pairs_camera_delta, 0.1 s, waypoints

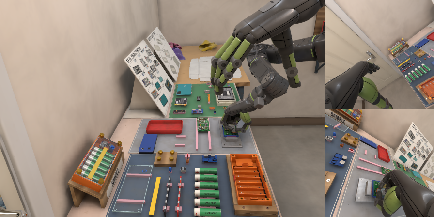R 254 84 962, 2 90 44, -86 -21 47, 1, tips 18 34 106, 19 57 108, 7 43 68, -10 41 61, -21 40 55. L 150 -43 433, 8 90 42, 99 -2 -14, 96, tips 15 12 123, 21 -106 124, 4 -106 125, -13 -107 122, -28 -104 102. Base. Camera 1368, -7 -91 -42

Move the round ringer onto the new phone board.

R: position x=+0 y=+3 z=+1 rotation rx=-0.2 ry=-0.1 rz=+0.2 grip=-1 thumb thumb_x=-1 thumb_y=+2 thumb_z=-1 index index_x=+0 index_y=-2 index_z=-1 middle middle_x=+0 middle_y=+0 middle_z=+0 ring ring_x=+0 ring_y=+0 ring_z=+0 little little_x=+0 little_y=+0 little_z=+1 | L: position x=+0 y=+0 z=+0 rotation rx=-0.1 ry=+0.0 rz=+0.1 | base forward=-1 left=+0 turn_left=+0.0
